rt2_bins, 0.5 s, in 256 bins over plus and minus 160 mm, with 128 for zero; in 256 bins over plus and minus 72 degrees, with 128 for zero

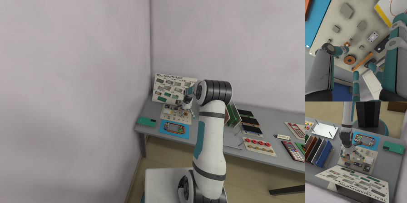R 662 -136 41, 12 -7 -99, 84 -52 14, 72, tips 0 -43 147, 112 -36 130, 26 36 147, -26 36 147, -111 -36 131. Base. Camera 26 183 780, 73 -2 -69, -3 -100 0

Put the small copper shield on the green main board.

0 132 127 114 128 128 128 139 128 128 128 128 128 128 128 128 128 128 128 128 128 128 128 128 128 128
